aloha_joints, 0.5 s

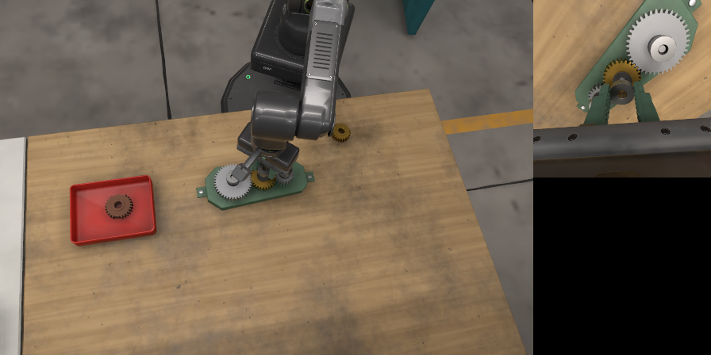R joints -10 33 73 0 74 -156, 591 31 89, 0 0 -100, -23 -97 0, 28. Torso joints 345. Base. Camera 952 85 929, -38 -5 -92, -29 96 7
[-0.180, 0.583, 1.269, 0.001, 1.291, -2.725, 0.26, 0.345, 0.000, 0.000, 0.000]

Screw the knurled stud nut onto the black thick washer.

[-0.180, 0.591, 1.282, 0.001, 1.270, -2.724, 0.16, 0.345, 0.000, 0.000, 0.000]
